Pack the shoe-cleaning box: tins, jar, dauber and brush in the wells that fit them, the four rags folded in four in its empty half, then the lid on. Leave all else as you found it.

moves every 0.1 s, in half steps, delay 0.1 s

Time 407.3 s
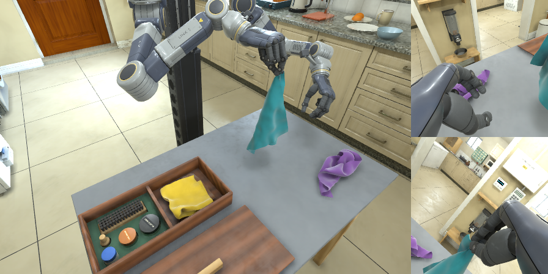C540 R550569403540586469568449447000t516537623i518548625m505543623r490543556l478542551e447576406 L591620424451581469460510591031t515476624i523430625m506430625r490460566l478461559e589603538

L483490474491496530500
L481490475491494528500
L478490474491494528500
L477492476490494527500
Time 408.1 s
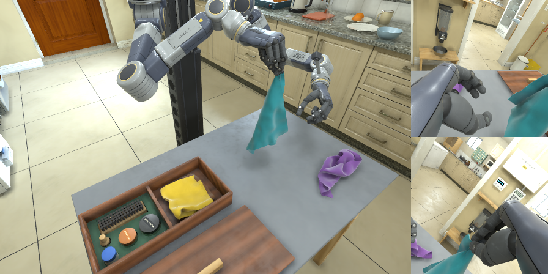C540 R550569403540586469568449447000t516537623i518548625m505543623r490543556l478542551e447576406 L582616412426550456451504587031t515476624i523430625m506430625r490460566l478461559e583608531

L477494476490494527500
L480494477492494526500
L487494487495496516500
hold
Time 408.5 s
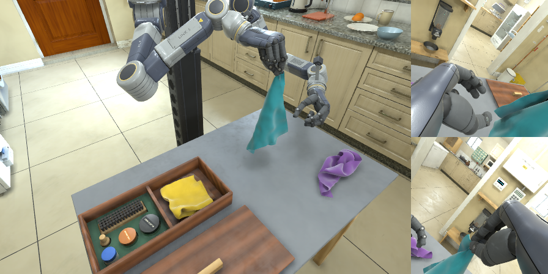C540 R550569403540586469568449447000t516537623i518548625m505543623r490543556l478542551e447576406 L577614407420532450447500585031t515476624i523430625m506430625r490460566l478461559e579611528

hold
hold
L490502495
L479504488
L474504486
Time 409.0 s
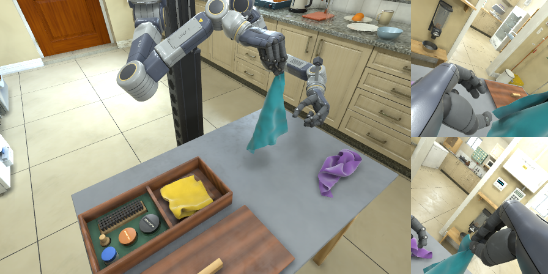C540 R550569403540586469568449447000t516537623i518548625m505543623r490543556l478542551e447576406 L576614406420531449447500585031t515476624i523430625m506430625r490460566l478461559e578611527

L477504487
L477504487
L477504489
L480504490
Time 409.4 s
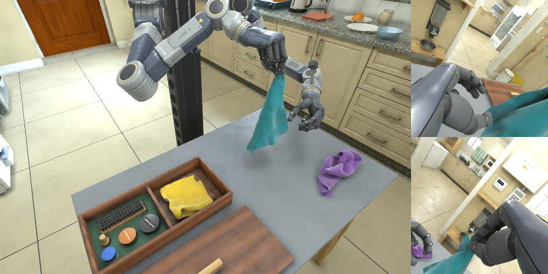C540 R550569403540586469568449447000t516537623i518548625m505543623r490543556l478542551e447576406 L571615402419531449447499585031t515476624i523430625m506430625r490460566l478461559e577612525

L482504491
L485504492
L485504492
L485504492e504498494
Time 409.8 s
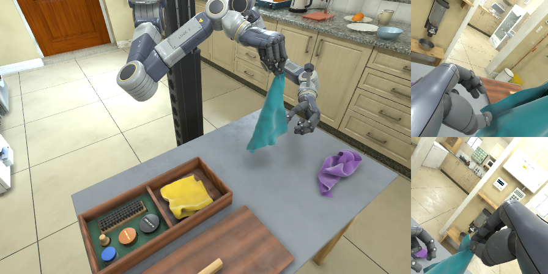C540 R550569403540586469568449447000t516537623i518548625m505543623r490543556l478542551e447576406 L568616400420531449447500585031t515476624i523430625m506430625r490460566l478461559e576612524

L485502494e504498494
L485502494e500498494
L485502492
L489502498
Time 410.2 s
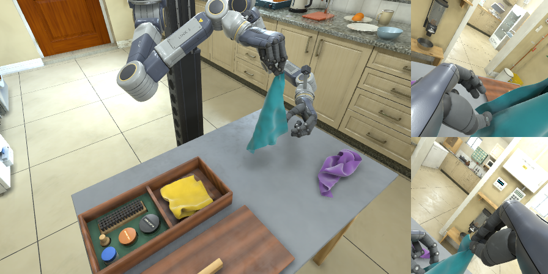C540 R550569403540586469568449447000t516537623i518548625m505543623r490543556l478542551e447576406 L565617398420531449447500585031t515476624i523430625m506430625r490460566l478461559e577612523

L496500501
hold
R499498503
hold
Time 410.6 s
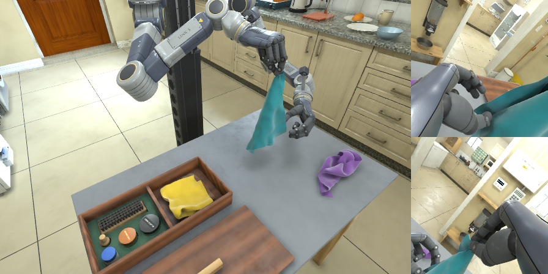C540 R550569403540586469568449447000t516537623i518548625m505543623r490543556l478542551e447576406 L563618397420531449447500585031t515476624i523430625m506430625r490460566l478461559e576612522

hold
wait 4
Lt500499500
Lt500495500i500504500m500505500
hold
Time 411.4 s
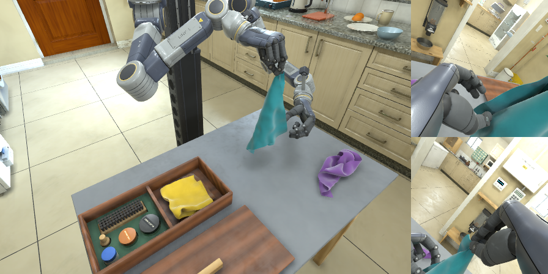C540 R550569403540586469568449447000t516537623i518548625m505543623r490543556l478542551e447576406 L563618397420531449447500585029t515475624i523431625m506431625r490460566l478461559e576612522

Lt500496500i500504500m500505500
Lt500496500i500504500m500505500
Lt500496500i500504500m500505500
Lt500496500i500504500m500505500
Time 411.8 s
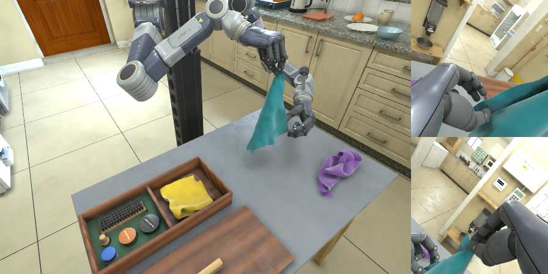C540 R550569403540586469568449447000t516537623i518548625m505543623r490543556l478542551e447576406 L563618397420531449447500585017t515469624i523437625m506439625r490460566l478461559e576612522

Lt500496500i500504500m500505500
Lt500496500i500504500m500505500
Lt500496500i500504500m500505500
Lt500496500i500504500m500505500
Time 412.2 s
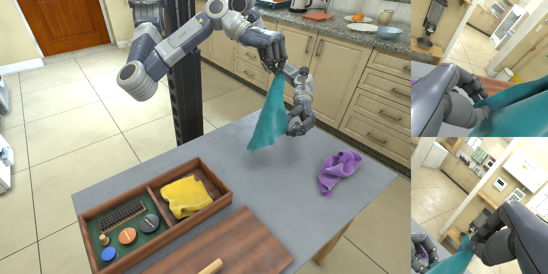C540 R550569403540586469568449447000t516537623i518548625m505543623r490543556l478542551e447576406 L563618397420531449447500585006t515464624i523442625m506445625r490460566l478461559e576612522

Lt500496500i500504500m500505500
Lt500496500i500504500m500505500
Lt500496500i500505500m500505500
Lt500494500i500505500m500505499
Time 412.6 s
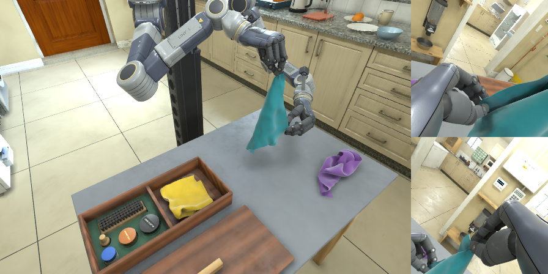C540 R550569403540586469568449447000t516537623i518548625m505543623r490543556l478542551e447576406 L563618397420531449447500585000t515462625i524446626m507449627r490460566l478461559e576612522

Lt500492499i500506499
Lt500496499i500506499
Lt500489496i498505498m499507496
Lt501482494i497507497m498510495r500500497l501500498
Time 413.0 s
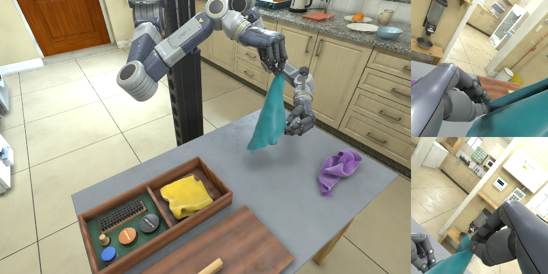C540 R550569403540586469568449447000t516537623i518548625m505543623r490543556l478542551e447576406 L563618397420531449447500585000t515462626i525449626m507450627r490460566l478461559e576612522

Lt502477491i497509496m498512493
Lr500500497l501500497
Lm500512494r500500497
Lr500500497l501500498
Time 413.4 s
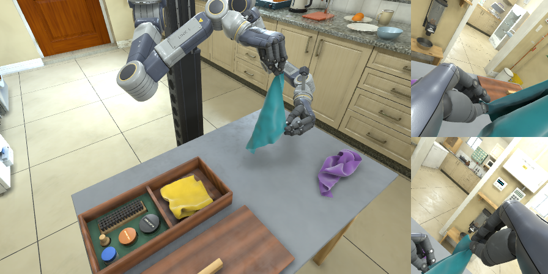C540 R550569403540586469568449447000t516537623i518548625m505543623r490543556l478542551e447576406 L563618397420531449447500585000t514460625i525450625m505451626r490460563l479461557e576612522

Lm501511494r500500497l500500498
Lr500500497l500500498
Ll500500498
Lr500499498l500499498
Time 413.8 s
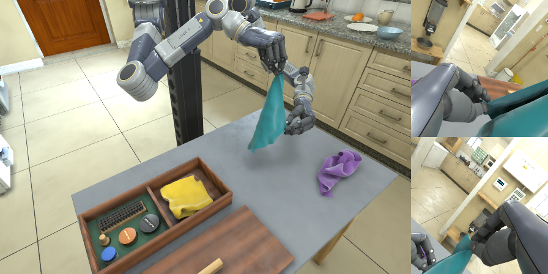C540 R550569403540586469568449447000t516537623i518548625m505543623r490543556l478542551e447576406 L563618397420531449447500585000t517460625i525449626m506452626r490460559l479460554e576612522

Ll500499498
hold
R498500507501496502500 L505496503501504496500r499499499l500499499
R498506520501486504500 L516490505502514489500
R499510528503480503500 L525486506505520484500r500499499l500499499
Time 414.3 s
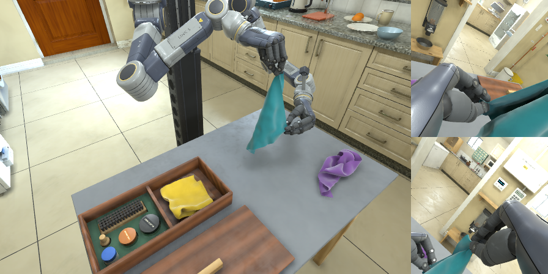C540 R550569404540587470569450448000t516537623i518548625m505543623r490543556l478542551e447576406 L564618398419532450448500585000t517460625i525449626m507452626r490459557l478459552e577612522

R499514530504478505500 L526484508507522483500r500498499
R500514532502478506500e483498499 L526484508509522482500
R498512530502478506500 L525484506509522482500
R498510530504478505500 L526484508507524483500
